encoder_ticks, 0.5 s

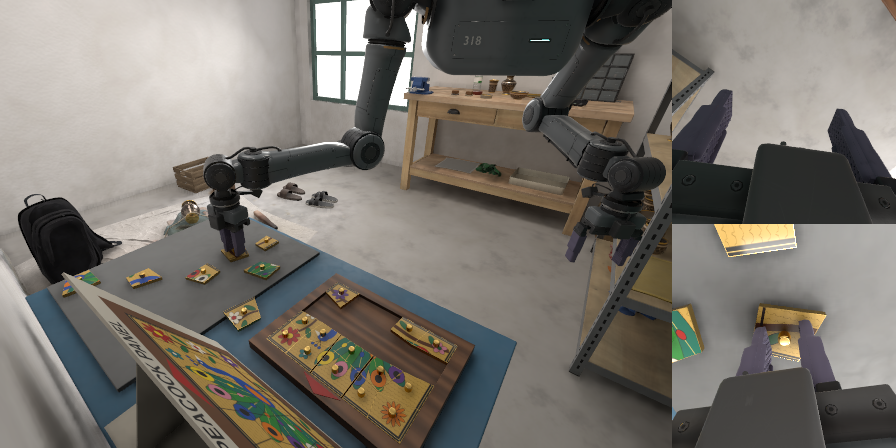R joints 3 4 59 87 3 -93 -39, 254 -611 32, 0 0 -100, -40 -92 0, 29. L joints -40 -4 3 127 15 -87 -20, 200 276 52, 0 0 -100, 0 -100 0, 94. Torso joints 489. Base. Camera 902 -251 496, -86 -12 -49, -14 99 0
2077,2098,2718,3041,2086,995,1609,29,1593,2004,2085,3493,2220,1061,1819,94,489,0,0,2048

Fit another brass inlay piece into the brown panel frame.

2077,2098,2718,3042,2086,995,1609,3,1593,2004,2085,3493,2220,1061,1819,94,489,0,0,2048
